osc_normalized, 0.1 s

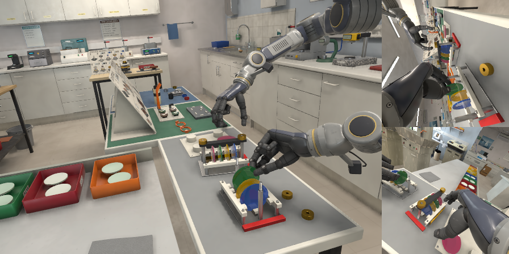R 404 -326 975, 12 33 -94, 96 18 19, 81, tips 14 -1 124, 24 94 125, 6 94 125, -10 40 66, -22 39 59. L 445 -73 944, 82 -10 -57, 5 99 -10, 0, tips 15 -41 125, 24 -54 126, 6 -55 125, -10 -43 56, -22 -41 51. Base. Camera 712 428 1274, -21 -91 -35, -96 25 -8

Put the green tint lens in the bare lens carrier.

[-0.006, -0.056, -0.032, -0.056, 0.031, -0.054, -0.67, 0.000, 0.000, 0.000, 0.000, 0.000, 0.000, 0.000, 0.000, 0.000, 0.000, 0.000, 0.000, 0.000, 0.000, 0.000, 0.000, 0.000, 0.000, 0.000, 0.000, 0.000, 1.00, 0.000, 0.000, 0.000, 0.000, 0.000, 0.000, 0.000, 0.000, 0.000, 0.000, 0.000, 0.000, 0.000, 0.000, 0.000, 0.000, 0.000, 0.000]
